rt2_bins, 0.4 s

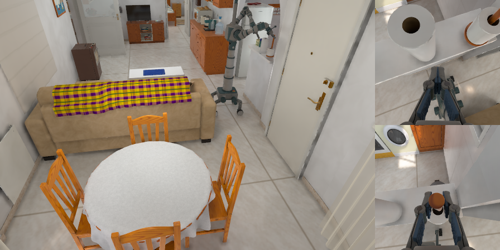R 552 -187 1303, 70 1 -71, 2 -100 0, 20. L 415 48 1240, 53 -15 -84, -28 -96 0, 0. Base. Camera -937 -3504 2190, 6 81 -58, 100 -7 0

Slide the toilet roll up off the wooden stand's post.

0 129 158 128 128 128 128 224 128 128 128 128 128 128 255 128 128 128
